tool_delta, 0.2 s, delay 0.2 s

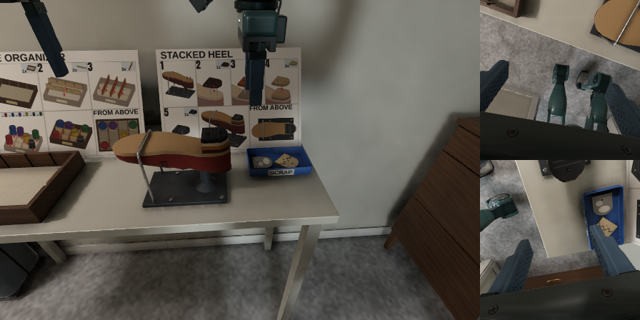R 23 145 397, 0 100 -1, -7 1 100, 66. L -309 86 313, 0 100 0, 98 0 19, 110. Base. Camera 404, 0 61 79, 100 0 0

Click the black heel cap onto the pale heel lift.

R495498496501500500500 L500500500 B500500500
